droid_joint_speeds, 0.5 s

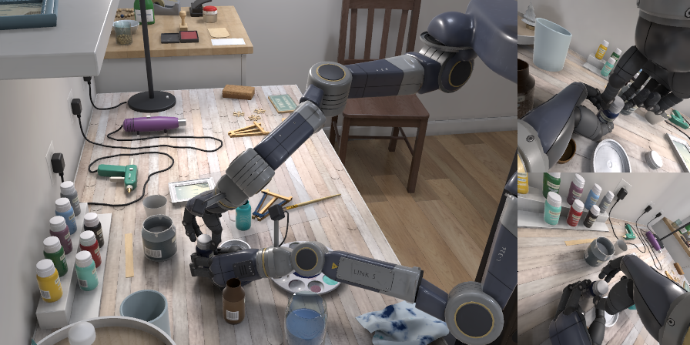R joints -16 86 -104 28 64 -84 100, 659 -4 78, 0 0 -100, 63 -78 0, 36, tips 15 21 124, 24 72 125, 6 72 125, -10 41 65, -22 39 60. L joints 22 31 -60 71 -9 -20 111, 657 0 36, 46 -79 -41, -87 -49 -3, 29, tips 15 -25 124, 23 -69 125, 6 -69 125, -11 -43 56, -22 -42 51. Torso joints 499. Camera 693 848 768, -14 -84 -53, -99 16 2

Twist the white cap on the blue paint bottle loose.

[0.00, 0.00, 0.00, -0.01, 0.00, 0.00, 0.00, 0.72, 0.000, 0.009, 0.000, 0.000, -0.010, 0.000, 0.000, -0.008, 0.000, 0.000, 0.000, 0.000, 0.000, 0.000, 0.000, 0.00, 0.00, 0.00, 0.00, 0.00, 0.00, 0.00, 0.85, -0.002, 0.015, 0.010, 0.003, -0.006, 0.004, -0.001, -0.006, 0.004, 0.000, 0.000, 0.000, 0.000, 0.000, 0.000, 0.000]
